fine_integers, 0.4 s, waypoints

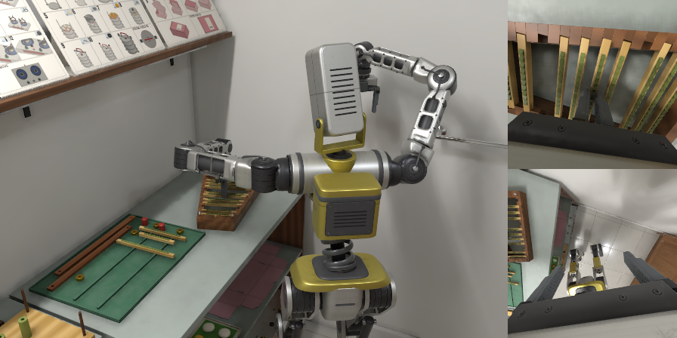R 376 -147 433, 0 0 -100, 0 -100 0, 110. L 478 344 58, 0 0 -100, 98 -21 0, 11. Base. Camera -1227 342 960, 90 -6 -42, -7 -100 -1
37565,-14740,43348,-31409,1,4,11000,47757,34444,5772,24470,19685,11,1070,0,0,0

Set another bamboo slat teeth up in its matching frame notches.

37529,-14726,43356,-31409,1,5,11000,47757,34444,4972,24545,19557,-39,0,73,-1,-2
